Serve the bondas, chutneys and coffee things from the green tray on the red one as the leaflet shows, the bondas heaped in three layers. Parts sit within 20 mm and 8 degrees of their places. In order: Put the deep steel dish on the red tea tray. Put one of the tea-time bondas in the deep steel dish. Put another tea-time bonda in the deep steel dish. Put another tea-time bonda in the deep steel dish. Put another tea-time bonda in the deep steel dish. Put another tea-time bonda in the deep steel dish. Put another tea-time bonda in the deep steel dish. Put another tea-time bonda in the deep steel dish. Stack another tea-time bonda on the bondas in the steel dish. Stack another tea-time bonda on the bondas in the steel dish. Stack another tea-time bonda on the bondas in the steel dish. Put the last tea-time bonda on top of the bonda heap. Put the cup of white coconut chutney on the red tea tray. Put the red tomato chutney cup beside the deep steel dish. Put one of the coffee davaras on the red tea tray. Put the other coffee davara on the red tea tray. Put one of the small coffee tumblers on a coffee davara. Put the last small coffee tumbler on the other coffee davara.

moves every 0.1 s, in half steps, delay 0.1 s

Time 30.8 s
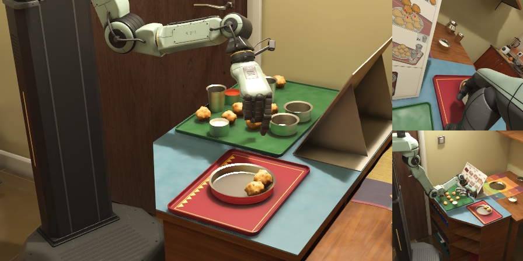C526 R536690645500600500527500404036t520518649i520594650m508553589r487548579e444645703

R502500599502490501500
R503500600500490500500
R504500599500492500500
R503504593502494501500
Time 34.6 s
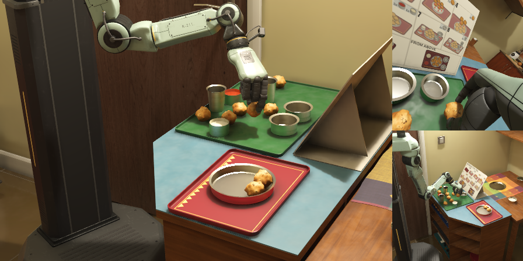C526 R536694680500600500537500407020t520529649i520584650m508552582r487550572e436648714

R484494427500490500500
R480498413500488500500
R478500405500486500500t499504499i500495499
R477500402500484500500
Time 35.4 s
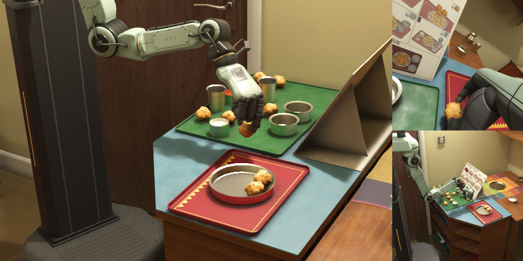C526 R528693641500600501556501417019t519529648i520583650m508552581r487550572e433648703

R480498401498482499500
R479500403498482499500t501504499
R477498402498482499500
R477498402500482500500
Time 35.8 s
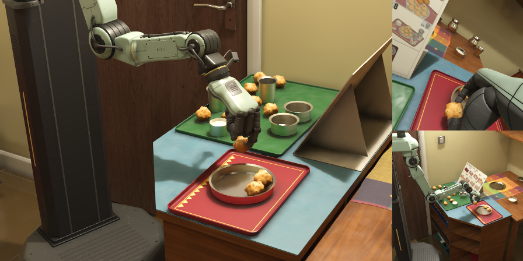C526 R523693619500600501568501426019t519530648i520583650m508552581r487550572e436645692

R479500403500484500500
R479502406498486499500
R479508410498488499500
R482520426498490499500
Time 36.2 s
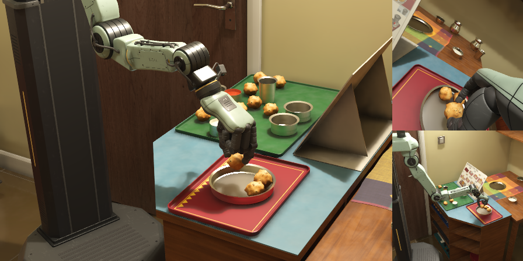C526 R519693597500600501576501435019t519530648i520583650m508552581r487550572e439640678

R487530442498492499500
R494538467
R498538487
R498532499
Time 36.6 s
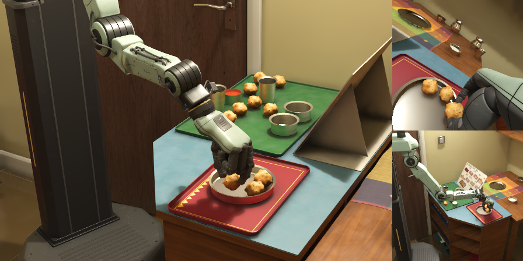C526 R516700586500600501579500439019t519530648i520583650m508552581r487550572e441636671

R499522502
hold
R500504500
hold
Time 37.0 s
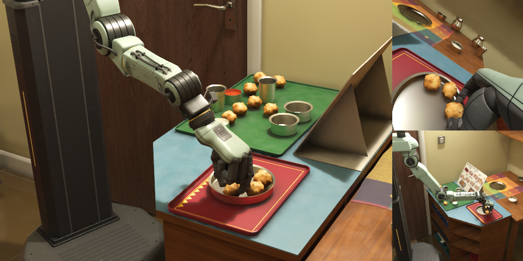C526 R516704586500600500579500439019t520530648i520583650m508552581r487550572e441636671

hold
Rt500503500i500497499
Rt500501500i500499500
R500498500t500499500i500501500
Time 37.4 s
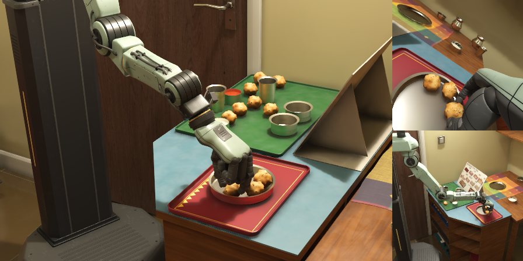C526 R516704586500600500579500439019t520529648i520583650m508552581r487550572e441636671

R500496500
R500492500t500499500i500501500
R500486500t500499500i500501500
R499476502t500497500i500504500m500500501r500500501
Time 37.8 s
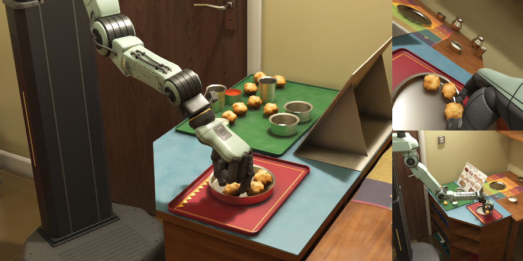C526 R516703586500600500579500439021t519528648i520584650m508552581r487550572e441636671

R500466509t500493500i500507500m500499504r500499504
R501456531t500490500i499509500m500500506r500499505
R503450557m500500506r500499505
R502464582i500504500m500501504
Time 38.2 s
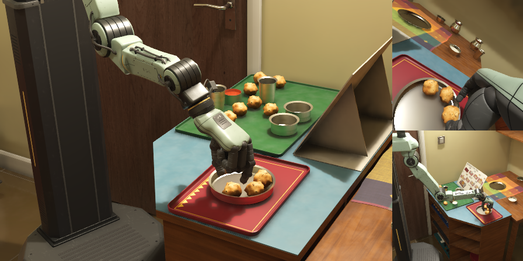C526 R516694590501600500579499439032t519520648i519592650m508552586r487549577e438639677

R504482599502502501500m500500503r500500502
R505494606
R504498608m500500501r500500501
R504500608502502501500
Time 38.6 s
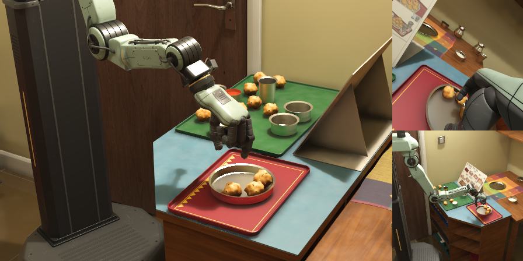C526 R517690612500600500578499438037t519518648i520595650m508552589r487549579e432647692

R504500608
R506500609
R506502609502502501500
R504502608
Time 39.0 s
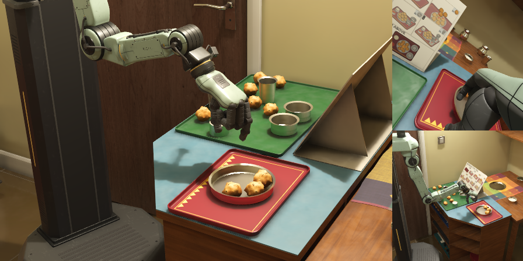C526 R518690636500600499577499437037t519517648i520595650m508552590r487549580e424650705

R502500607
R503498605
R505500606502502501500
R505500606
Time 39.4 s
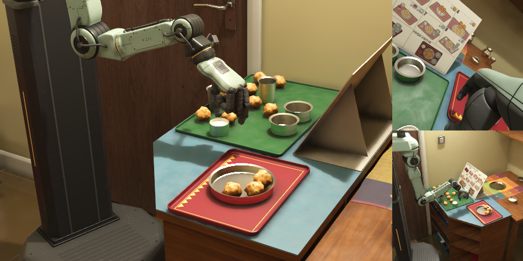C526 R518690660500600499577500436037t519517648i520595650m508552590r487549580e416652713

R505500606
R503504600503500499500
R502508591
R503514568
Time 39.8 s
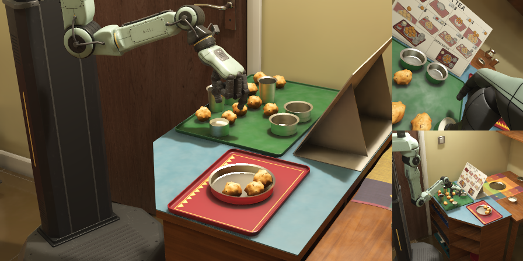C526 R519690683500600499576500435037t519517648i520595650m508552590r487549580e410652716

R503520543502500501500
R502514522
hold
hold
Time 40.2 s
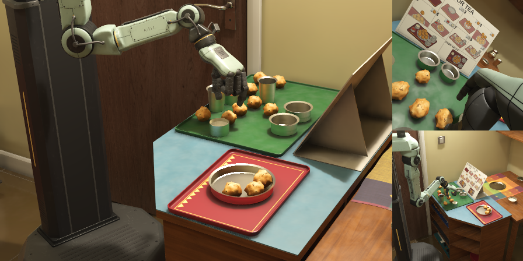C526 R519693691500600500576500435037t519517648i520595650m508552590r487549580e409652716

hold
R500526500t500503500i500497500
R501552498t500505500i500495500
R500556500
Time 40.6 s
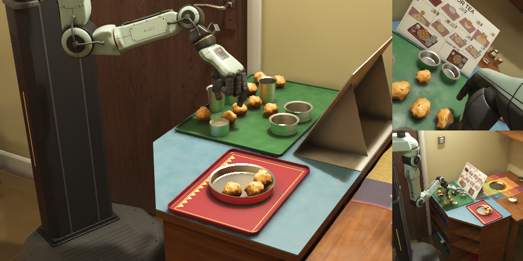C526 R519697691500600500576500435035t519519648i520593650m508552590r487549580e409652716

R500546500t500504500i500495500
R500526500t500503500i500495500
Rt500503500i500495500
R500500500t500503500i500495500
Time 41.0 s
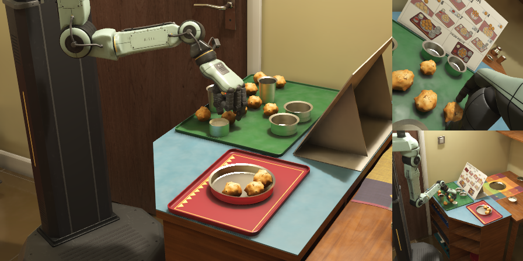C526 R519705691500600500576500435026t519524648i520587650m508552590r487549580e408652716

Rt500503500i500495500
Rt500503500i500495500
Rt500499500i500499500
Rt500503500i500496499m500500499r500500499
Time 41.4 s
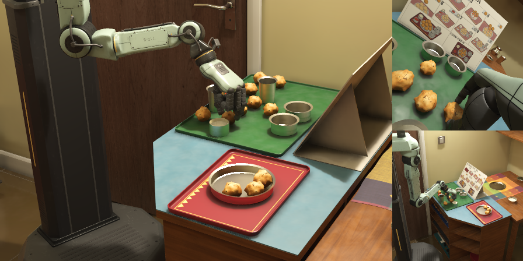C526 R519705691500600500576500435023t519525648i520583650m508552590r487549580e408652716

Rm500500496r500500497
Rt501505499i501495499r500500496
Rm500500496
Rm500500496r500500497
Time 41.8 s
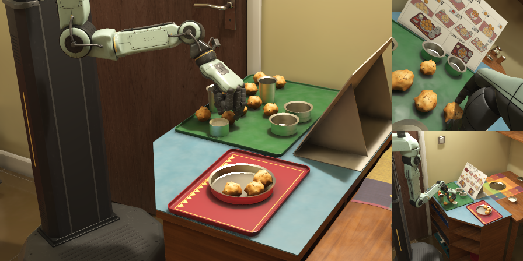C526 R519705691500600500576500435022t520526648i520582650m508552586r487549576e408652716

Rt500504500r500501497
R500492500m500500497
R500482500
R500474500
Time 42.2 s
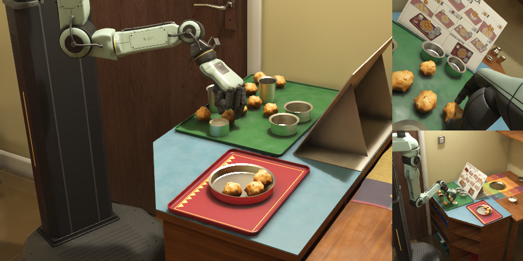C526 R519702691500600500576500435021t520527649i520582650m508552581r487550573e408652716

R500466500
R500462500
R500464500
R500478500
